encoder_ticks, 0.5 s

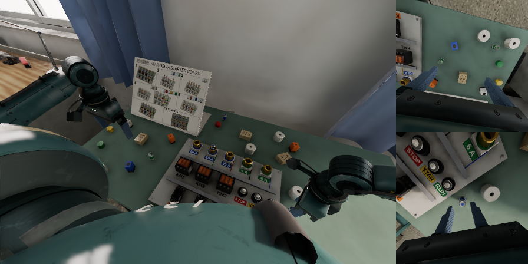R joints 100 45 -126 123 -100 62 9, 352 -182 69, 0 0 -100, 94 -35 0, 39. L joints -28 71 37 121 79 -105 19, 305 447 175, 1 0 -100, 1 100 0, 110. Torso joints 420. Base. Head 25 47. Camera 102 34 547, 62 29 -73, 42 -91 0
3186,2555,609,3445,905,2748,2148,39,1729,2855,2473,3430,2949,858,2267,110,420,0,0,2048,2331,2582

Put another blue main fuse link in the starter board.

3143,2562,633,3432,878,2758,2146,29,1734,2859,2481,3430,2958,848,2270,110,413,0,0,2048,2331,2582
